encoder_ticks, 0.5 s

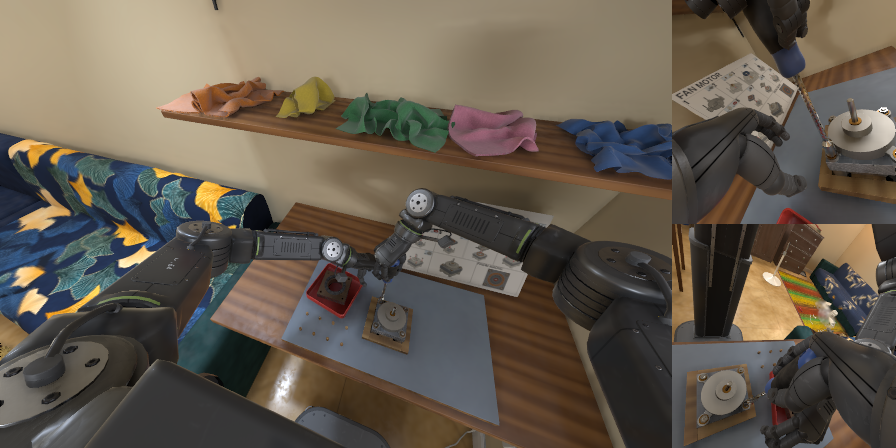R joints 83 14 -101 69 123 -78 -85, 473 -1 243, -4 -14 -99, -70 71 -7, 18, tips 13 23 104, 20 50 106, 5 56 105, -9 36 47, -18 35 43. L joints 60 35 -95 81 110 -19 -32, 517 37 127, -8 -32 -94, -58 78 -22, 49, tips 13 -8 104, 20 -70 106, 5 -70 105, -8 -34 55, -18 -33 50. Torso joints 840. Base. Camera 131 28 752, 66 23 -71, 33 -94 0
2993,2202,897,2828,3446,1163,1085,18,13,23,104,20,50,106,5,56,105,-9,36,47,-18,35,43,2733,2449,962,2971,3295,1833,1680,49,13,-8,104,20,-70,106,5,-70,105,-8,-34,55,-18,-33,50,840,0,0,2048

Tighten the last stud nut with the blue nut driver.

3115,2344,721,3139,3248,1670,1906,3,13,33,101,20,48,104,5,47,101,-8,36,47,-18,35,43,2729,2447,967,2965,3300,1829,1672,50,13,-9,105,20,-70,106,5,-70,105,-8,-34,55,-18,-33,50,841,0,0,2048
